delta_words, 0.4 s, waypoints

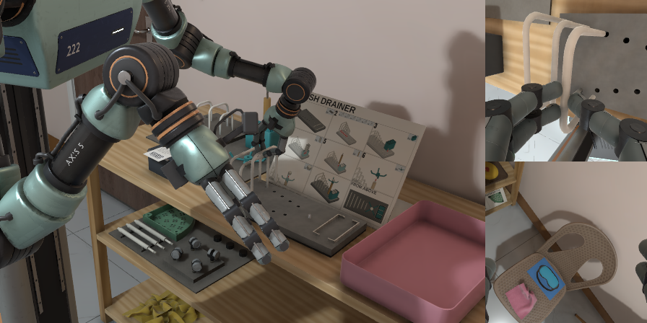R 23 375 574, 58 75 -30, 13 -45 -88, 126, tips 0 -75 146, 12 74 147, -12 74 147. L 68 645 1416, -33 89 32, 68 46 -57, 3, tips 0 10 145, 12 -11 147, -12 -11 146. Base. Camera 1606, 1 43 90, 100 -1 0

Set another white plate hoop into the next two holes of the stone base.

R right 0i500500500m500500500 L right 1 down 22 away 3 tipaway 0 close 3t500491496i500507497m500507497 B500500500
